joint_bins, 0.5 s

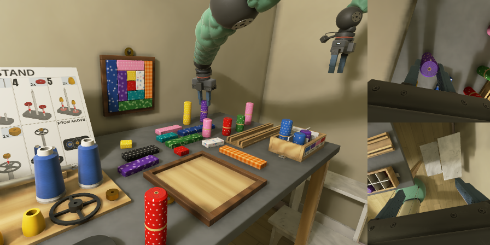R joints -39 126 2 127 89 -40 52, 546 -456 288, 0 0 -100, 0 -100 0, 110. L joints 66 5 -84 46 78 -66 -40, 969 -85 99, 4 -20 -98, -98 -19 0, 35. Torso joints 912. Base. Camera 232 692 317, 72 -63 -29, -65 -76 5

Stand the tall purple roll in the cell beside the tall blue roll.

128 128 128 128 128 128 128 255 140 146 124 171 130 116 154 59 128 128 128 128
